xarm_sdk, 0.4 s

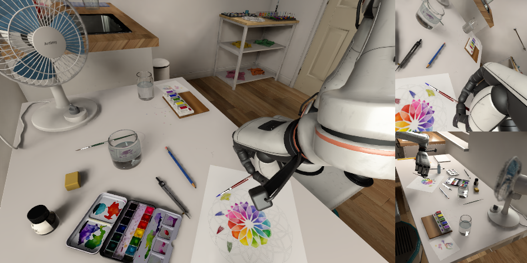R 409 72 82, -28 2 -96, -5 -100 0, 0, tips 24 56 155, 27 77 156, 9 64 89, -15 61 80, -31 57 75. Base. Camera 686 247 436, -41 -66 -63, -87 48 7
arm.set_servo_cartesian([409.2, 71.8, 81.6, -179.8, 16.2, -3.1])
arm.set_gripper_position(0)
arm.move_thumb(24.3, 55.8, 155.0)
arm.move_index(26.7, 76.8, 156.0)
arm.move_middle(9.4, 64.2, 88.9)
arm.move_ring(-14.7, 61.3, 79.9)
arm.move_little(-31.4, 56.5, 74.5)
base.move(0.0, 0.0, 0.0)

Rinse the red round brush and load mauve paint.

arm.set_servo_cartesian([441.1, -0.5, 128.7, -180.0, 24.4, 5.3])
arm.move_thumb(25.6, 61.1, 152.0)
arm.move_index(27.6, 71.8, 153.3)
arm.move_ring(-14.1, 61.3, 80.1)
arm.move_little(-30.6, 56.5, 74.9)
base.move(-0.1, 0.1, 0.0)
